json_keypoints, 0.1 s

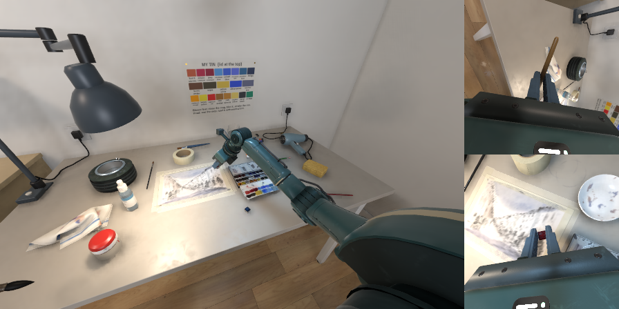R 644 -214 66, 49 30 -82, 52 -86 -1, 17. L 395 395 147, 70 -2 -71, 65 -39 65, 8. Base. Head -25 33. Camera 110 -38 485, 76 -36 -55, -43 -90 0
{"right": {"points": [585.6, -250.4, 164.5, 634.9, -198.1, 66.6, 653.8, -229.7, 66.3]}, "left": {"points": [310.9, 397.8, 231.8, 404.6, 389.7, 155.9, 386.3, 400.7, 137.4]}, "base": [0.0, 0.0, 0.000], "head": [-0.441, 0.579]}

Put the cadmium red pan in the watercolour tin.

{"right": {"points": [585.7, -250.5, 164.5, 639.2, -205.3, 66.4, 649.7, -222.8, 66.2]}, "left": {"points": [310.8, 397.7, 231.9, 401.9, 391.1, 153.4, 389.0, 398.9, 140.3]}, "base": [1.0, 33.0, -0.062]}
